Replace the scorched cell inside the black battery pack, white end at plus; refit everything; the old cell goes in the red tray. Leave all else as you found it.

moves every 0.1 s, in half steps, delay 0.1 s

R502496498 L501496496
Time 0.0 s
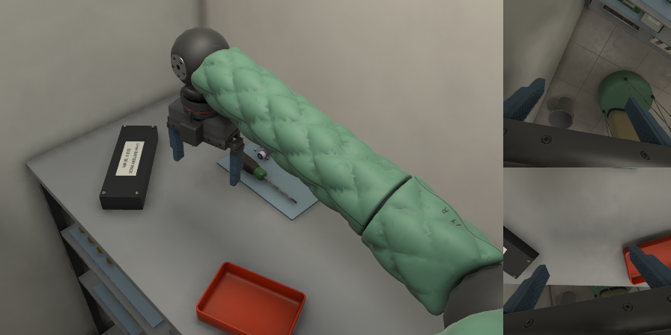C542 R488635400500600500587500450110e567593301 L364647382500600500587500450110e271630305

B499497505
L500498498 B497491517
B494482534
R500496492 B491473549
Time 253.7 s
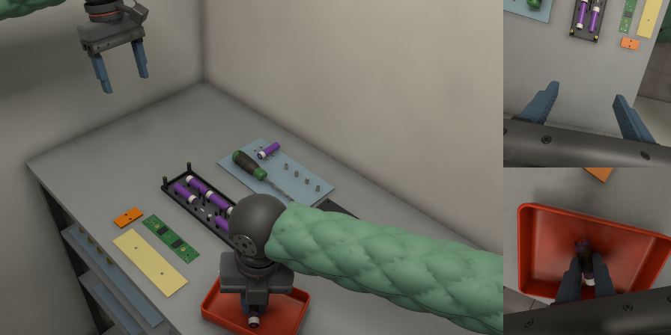C542 R511673354500600500600500502016e611587284 L445622447515598486431500428074e346570363

hold
hold
R498496498
R497488496
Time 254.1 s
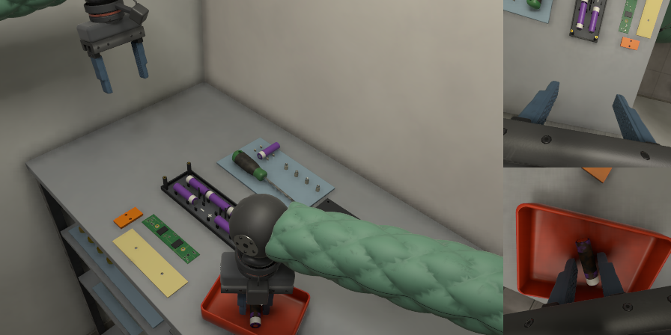C542 R511673354500600500600500502028e611587284 L445622447515598486431500428074e346570363

R498476498
R498456500
R498442509500502500500
R500444533500508500500
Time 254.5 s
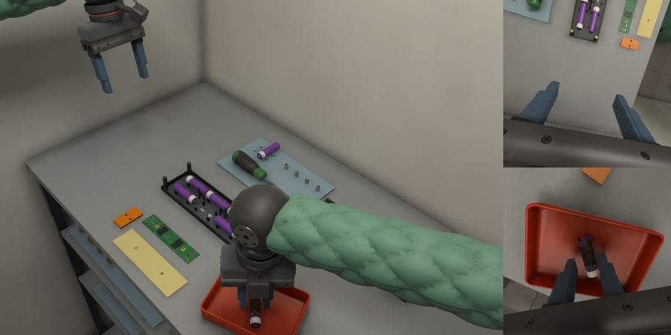C542 R511666354500600500600500501028e612584284 L445622447515598486431500428074e346570363

R503454560500514500500e481486540
R507472592500520498500e470492555
R510482614500524498500e457504563
R510488628500528500500e448508569
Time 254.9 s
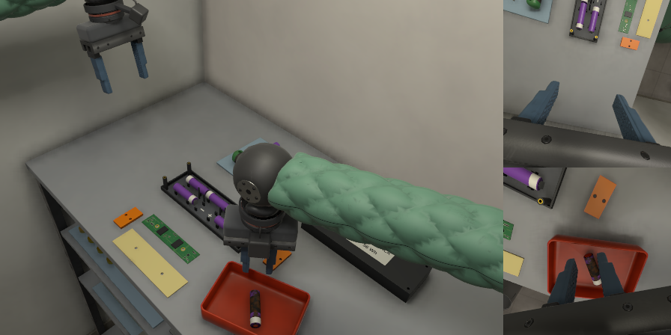C542 R512660369500600500600500491028e610581289 L444622447515598486431500428074e346570363

R510490628502528500500e446508569
R510490628502528500500e441508572
R510492628502528500500e435510574
R512494628502530500500e427508577
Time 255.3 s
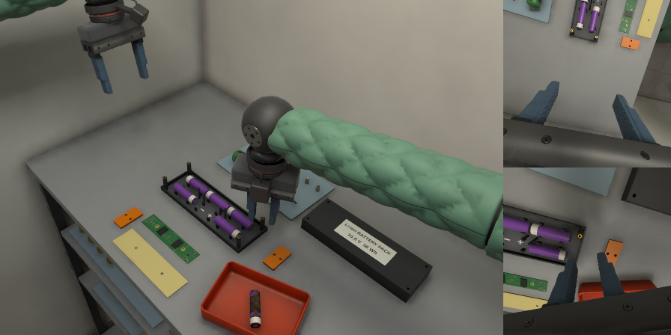C542 R514659396500600499596500471028e601582302 L445622447515598486431500428074e346570363

R512498626502528498500
R511502630502528498500
R510506628502528500500
R512506628502528500500e394506583
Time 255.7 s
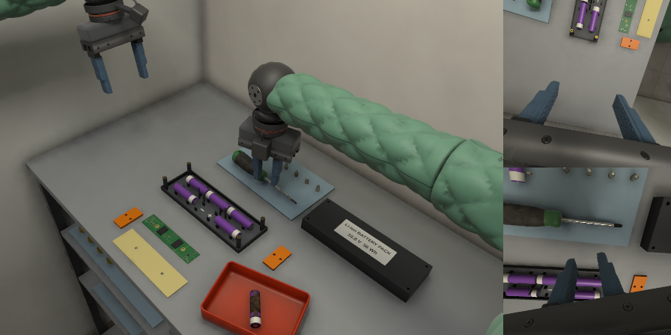C542 R517659422500600499588499453028e587583315 L444622447515598486431500428074e346570363

R513506630502528500500e380502586
R511506624502528498500e367500584
R511506610502526498500e360500580
R507502580504518497500
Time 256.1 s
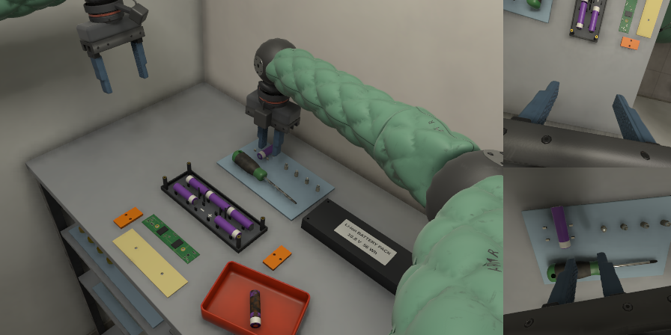C542 R519661449500600499577499436028e567583330 L444622447515598486431500428074e346570363

R505498550504512499500
R504498520
hold
hold
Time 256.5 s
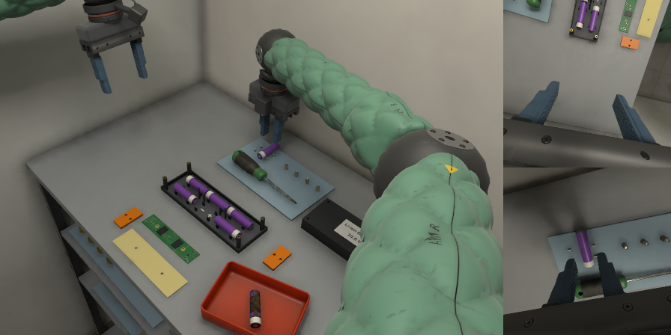C542 R520662459500600500572500430028e555582337 L444622447515598486431500428074e346570363

hold
R500506498
R498514500
R498526500
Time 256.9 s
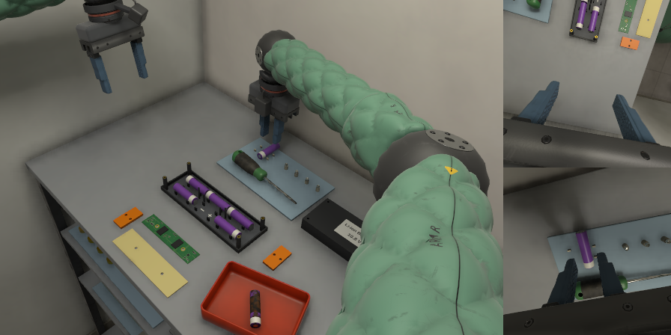C542 R520663459500600500572500431028e554582337 L444622447515598486431500428074e346570363

R498532500500502498500
R500536498
R500530498
R499522496
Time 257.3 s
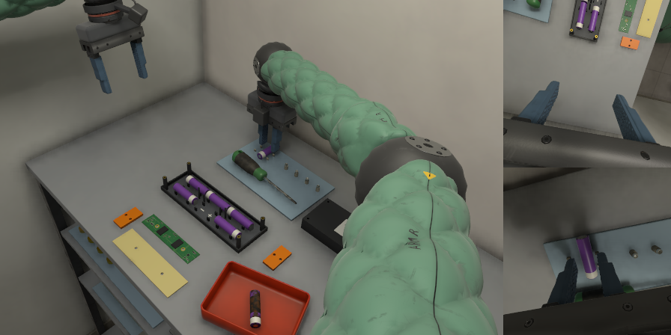C542 R519670459501600500571499430028e550585338 L444622447515598486431500428074e346570363

R499512496
R501502496
hold
hold
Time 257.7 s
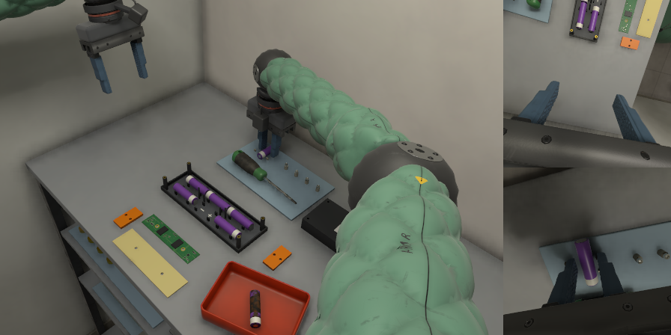C542 R519673459501600500571499430028e548587338 L444622447515598486431500428074e346570363

R500496498500500500472
hold
hold
hold
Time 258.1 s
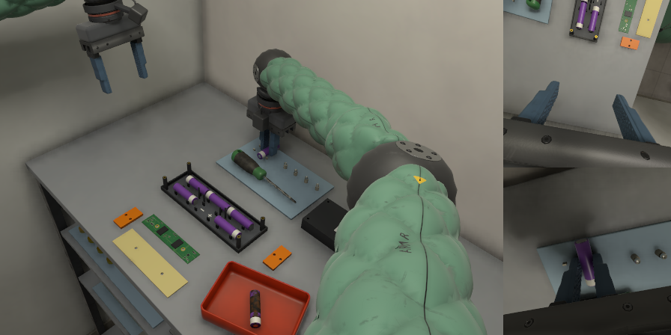C542 R519673459501600499571499430016e548587338 L444622447515598486431500428074e346570363

hold
hold
hold
hold
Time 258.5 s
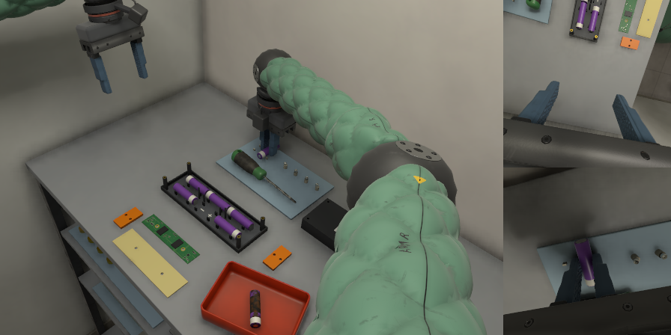C542 R519673459501600499571499430016e548587338 L444622447515598486431500428074e346570363

hold
hold
hold
hold
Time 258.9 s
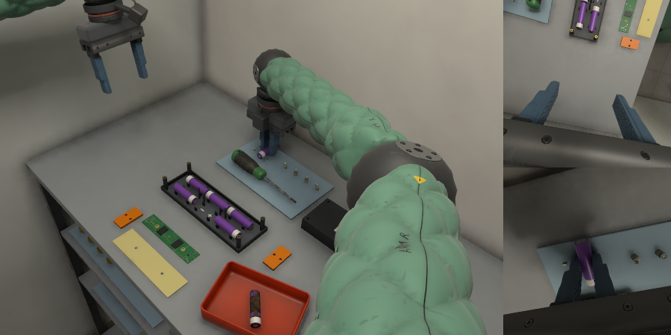C542 R519673459501600499571499430016e548587338 L444622447515598486431500428074e346570363

hold
R499494496
R499490496
R501484496
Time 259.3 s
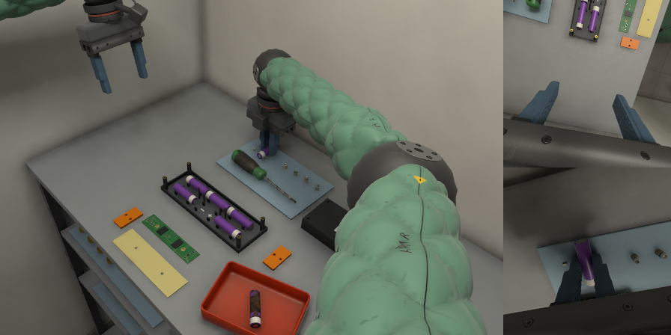C542 R519673459501600499571499430016e548587338 L444622447515598486431500428074e346570363

R499472494500498502500
R496462491500494502500
R488456482500482500500e491482508
R480460469500470500500
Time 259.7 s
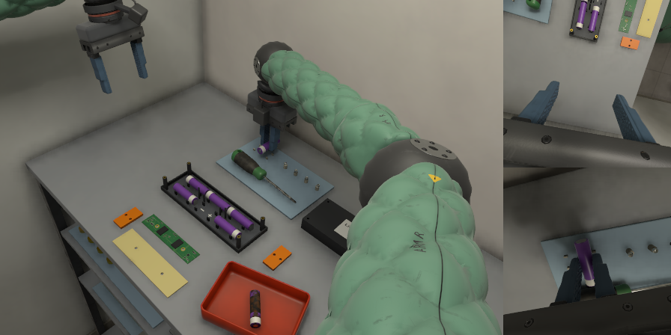C542 R519667458500600500573500432016e551585337 L444622447515598486431500428074e346570363

R471462457500454500500
R463466444500442500500
R458472439500436500500
R455476433498434500500
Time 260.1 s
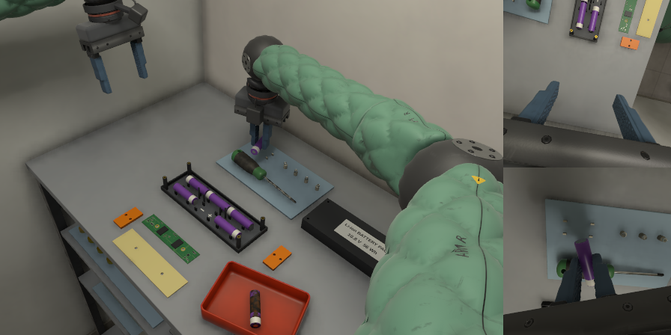C542 R512661449501600501592499461016e561582334 L444622447515598486431500428074e346570363

R452486430498436500500e515500491
R449494424498434500500e513502491
R447502423498434502500e511504492
R444504421498434502500e507510493
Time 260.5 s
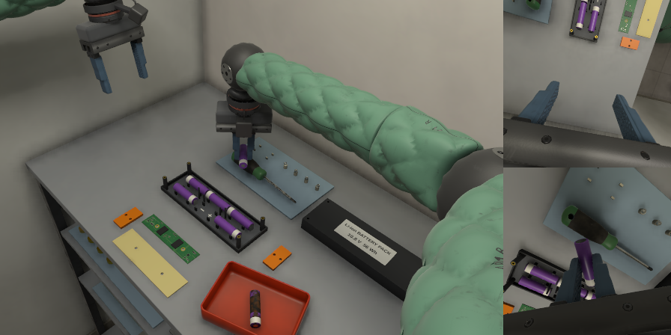C542 R503659435501600500600499507016e570581329 L444622447515598486431500428074e346570363

R446506421500434500500
R447506423500436500500
R449506426500440500500
R455504433498446500500
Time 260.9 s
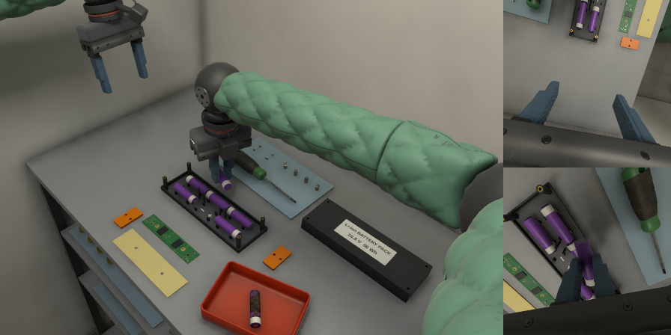C542 R492661419500600501586499552016e575582325 L444622447515598486431500428074e346570363

R466502451498460500500
R477502466498474500500e489502506
R489500484500488500500
hold
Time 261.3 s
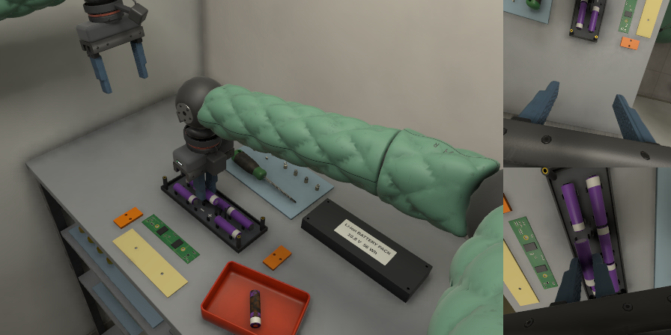C542 R486662410500600500570500572016e577582324 L444622447515598486431500428074e346570363

R500496498
hold
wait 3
R500494498
hold
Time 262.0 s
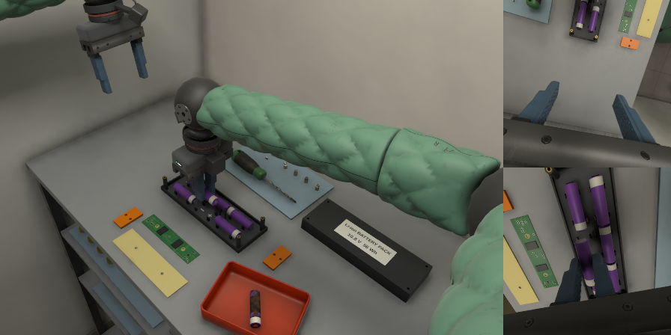C542 R486662410500600500569500572016e577582324 L444622447515598486431500428074e346570363

hold
hold
R499504496
R499512496
R502524498
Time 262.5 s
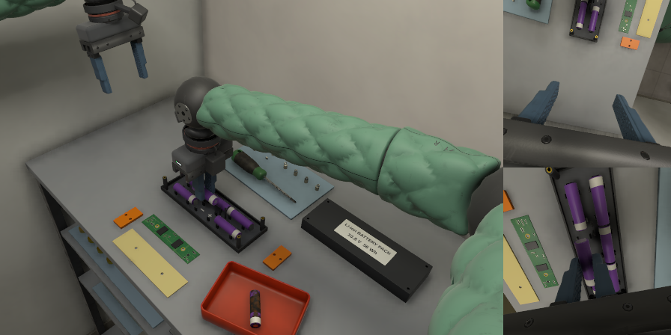C542 R486662410500600500570500572016e577582324 L444622447515598486431500428074e346570363

R502530498
R499532496
R499528496
R500524498
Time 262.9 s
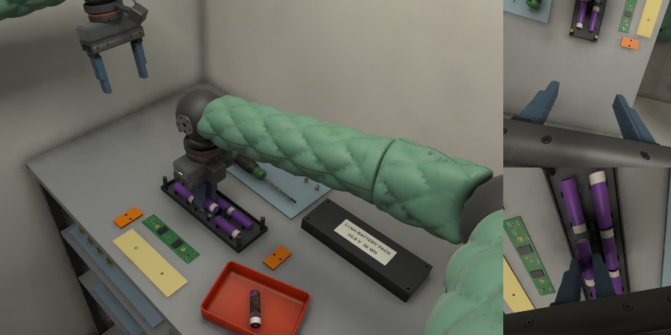C542 R486668410500600500570500572016e576585324 L444622447515598486431500428074e346570363

R500522498
R500520498
R502520498
R501522496
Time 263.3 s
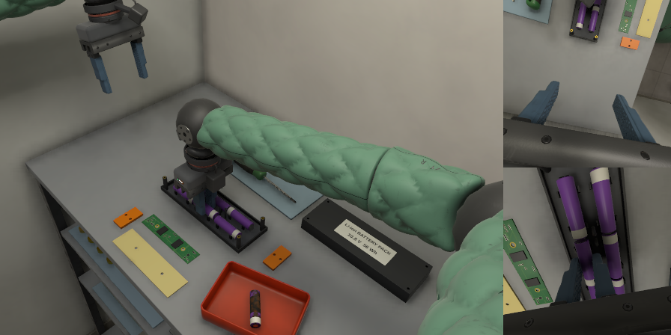C542 R486672410500600500570500572016e574587323 L444622447515598486431500428074e346570363

R501522496
R501524496
R501528496
hold
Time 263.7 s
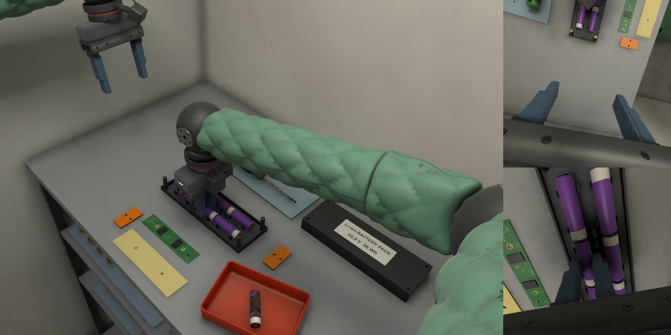C542 R486674410500600501569499572016e574588323 L444622446515598486431500428074e346570363

hold
R501514496e487506507
R502502498500500500510
R502498498500500500503
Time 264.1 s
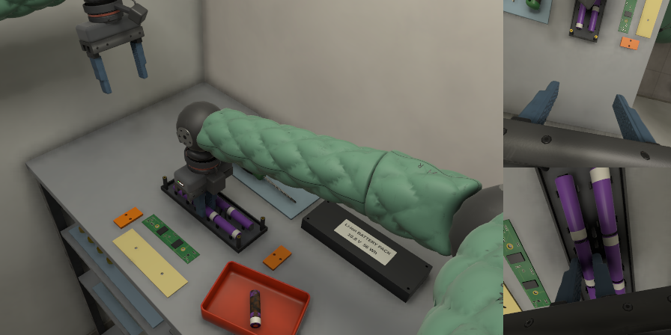C542 R486674410500600500569500572016e574588324 L444622447515598486431500428074e347570364

hold
R499490494
R499480494
R499470494
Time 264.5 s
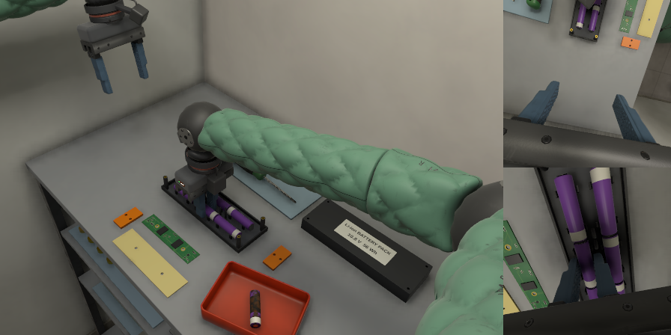C542 R486674410500600500569500572019e574587323 L444622447515598486431500428074e346570363

R503464493
R519458484
R537458471500500500540
R562464452500498500540e552482466
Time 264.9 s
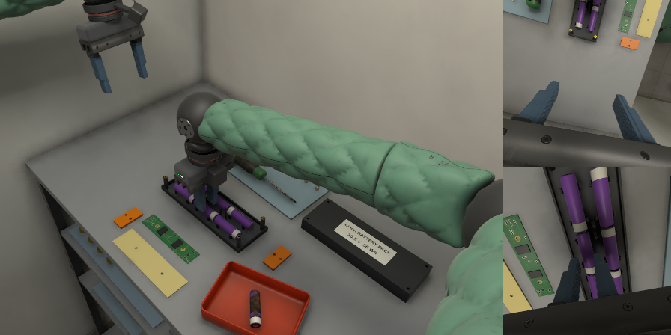C542 R487667408500600500569500572019e577585322 L444622447515598486431500428074e346570363

R581474436500498500540e568482450
R598486424500500500539e577486434
R597498420498500500500e572494429
R594506425e564498429
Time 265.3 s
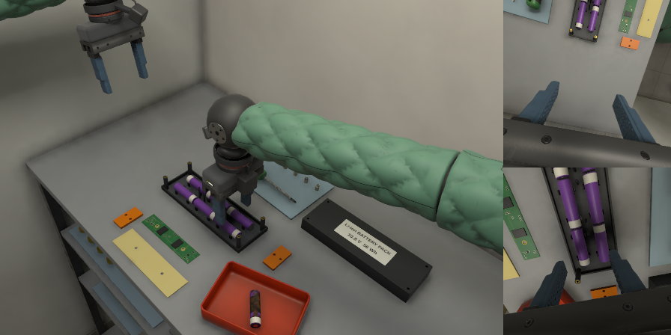C542 R503662397500600501569499572059e593580311 L444622447515598486431500428074e346570363

R583512433e555498435
R560510452e536498454
R535508469
R513504485
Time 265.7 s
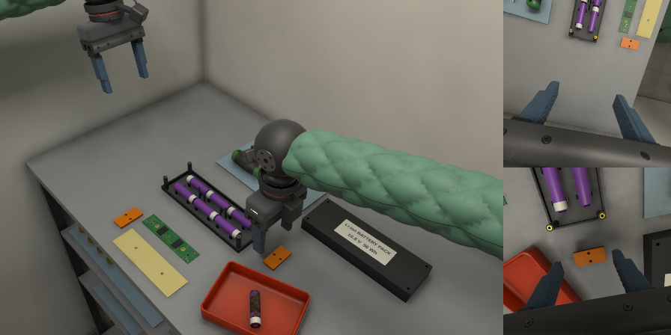C542 R520664384500600500569500573066e607578296 L445622446515598486431500428074e346570363

hold
R498498498
hold
R499498496
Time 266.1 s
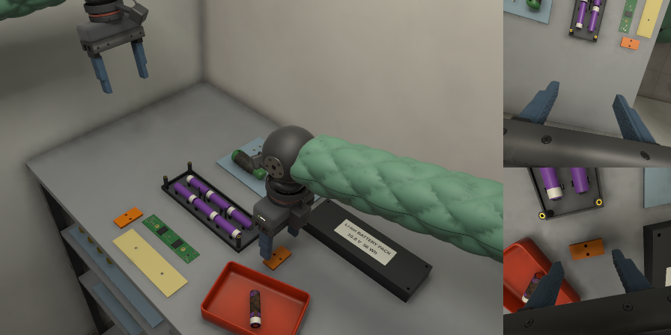C542 R522665382500600500569500573066e608578294 L444622447515598486431500428074e346570363

R500508498
R498520498
R496536499
R496544499
